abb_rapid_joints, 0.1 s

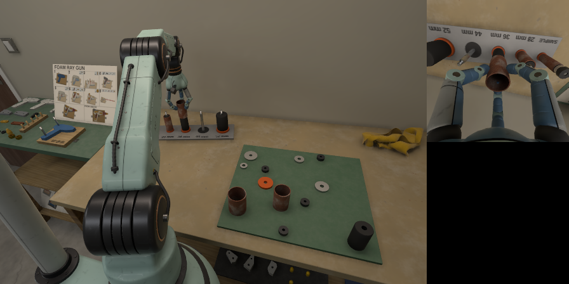R joints -18 51 52 -2 71 -58, 625 207 148, 0 0 -100, 22 98 0, 35, tips 0 -25 146, 22 13 146, -22 12 146. Torso joints 300. Base. Camera -204 -253 664, 73 29 -62, 30 -95 -9
MoveAbsJ [-18.3,50.8,51.8,-2.2,71.4,-58.3], vmax, fine, tool0;
g_MoveTo 34.5;
Set_thumb [0.0,-25.1,146.3];
Set_index [22.5,12.7,146.1];
Set_middle [-21.5,12.3,146.0];
Set_torso [300.1];
Set_base [0.0,0.0,0.0];

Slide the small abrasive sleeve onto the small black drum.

MoveAbsJ [-18.3,51.9,53.1,-2.3,68.9,-58.3], vmax, fine, tool0;
g_MoveTo 19.1;
Set_thumb [0.0,-13.8,142.1];
Set_index [9.3,3.7,140.1];
Set_middle [-9.3,5.2,140.8];
Set_base [-0.1,-0.2,0.0];
